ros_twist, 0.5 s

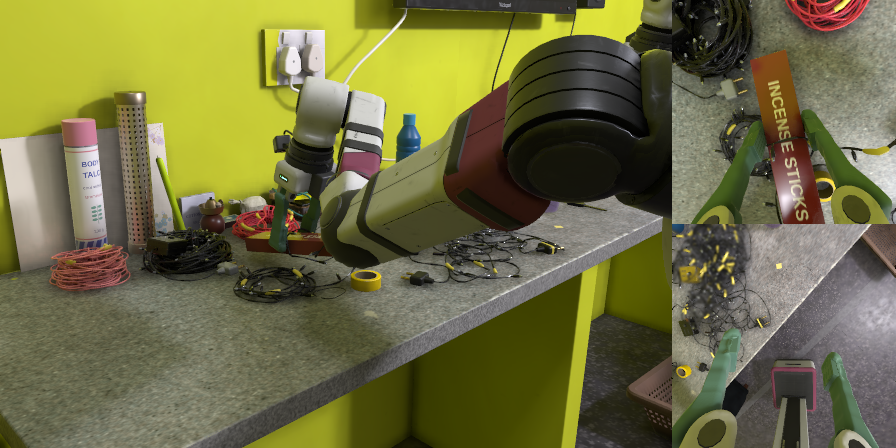R 620 -50 212, 22 12 -97, -31 -93 -18, 100. L 534 461 59, 19 22 -96, 75 -66 0, 43. Camera -392 372 355, 96 3 -29, 3 -100 0

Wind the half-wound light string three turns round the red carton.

right_twist: {linear: {x: 0.000, y: 0.000, z: 0.000}, angular: {x: 0.00, y: 0.00, z: 0.00}}
right_gripper: {position: 0.100}
left_twist: {linear: {x: -0.003, y: 0.008, z: 0.005}, angular: {x: -0.03, y: 0.01, z: -0.05}}
left_gripper: {position: 0.035}
